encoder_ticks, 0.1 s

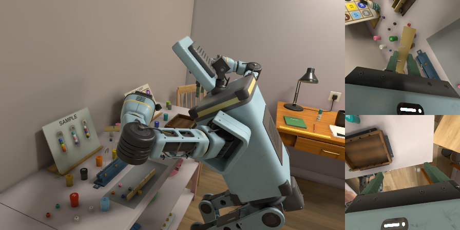R joints 62 112 -18 114 112 -92 16, 355 -507 186, 0 0 -100, 0 -100 0, 110. L joints 145 59 -97 130 -86 59 -69, 470 148 171, 35 -46 -82, -50 65 -58, 25. Torso joints 301. Base. Camera -41 1084 677, 32 -87 -38, -92 -37 8
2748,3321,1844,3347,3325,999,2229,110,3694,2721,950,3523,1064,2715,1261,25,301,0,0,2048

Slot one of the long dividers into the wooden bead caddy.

2749,3322,1845,3346,3327,998,2229,110,3667,2695,969,3536,1117,2651,1141,20,300,0,0,2048
